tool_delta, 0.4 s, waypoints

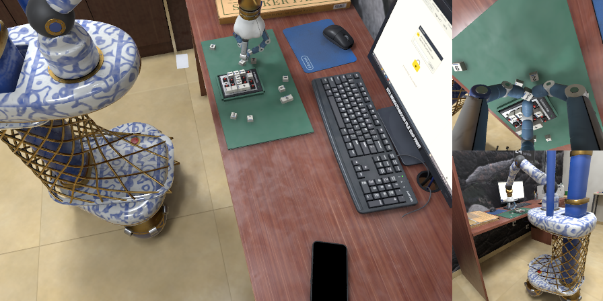R 34 870 888, -1 100 -1, 66 0 -75, 16, tips 0 -15 132, 14 8 133, -14 8 133. Base. Camera 1672, -4 85 52, 100 4 0

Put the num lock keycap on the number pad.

R470532500500500406485t500505497i492496495m508496495 B500500500
